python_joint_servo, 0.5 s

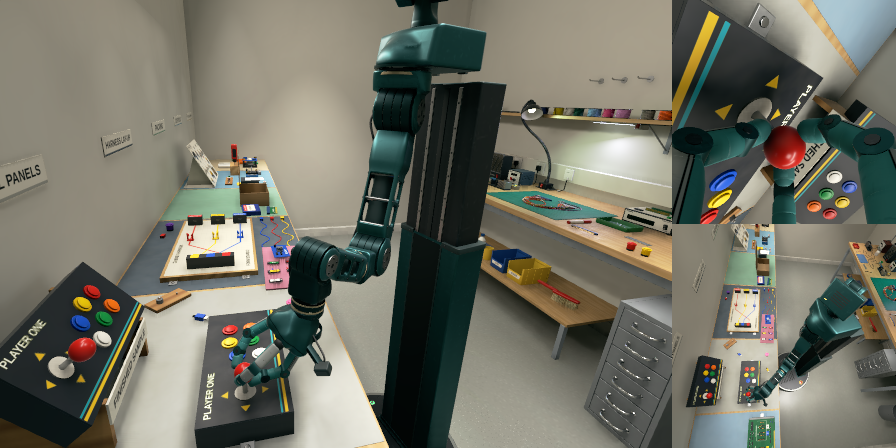R joints -32 15 101 -6 -111 41, 516 176 96, 72 -14 -68, 66 -13 74, 27, tips 0 -21 151, 18 11 150, -21 12 153. Torso joints 753. Base. Camera 639 679 553, -48 -81 -33, -87 50 4
arm.servo_j([-0.565, 0.269, 1.766, -0.097, -1.939, 0.720])
arm.gripper.move(0.027)
arm.move_thumb(0.000, -0.021, 0.151)
arm.move_index(0.018, 0.011, 0.150)
arm.move_middle(-0.021, 0.012, 0.153)
torso.move(0.753)
base.move(0.000, 0.000, 0.000)

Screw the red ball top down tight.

arm.servo_j([-0.632, 0.642, 1.139, -0.126, -1.815, 1.880])
arm.gripper.move(0.010)
arm.move_thumb(0.000, -0.003, 0.142)
arm.move_index(0.002, 0.002, 0.143)
arm.move_middle(0.006, -0.005, 0.135)
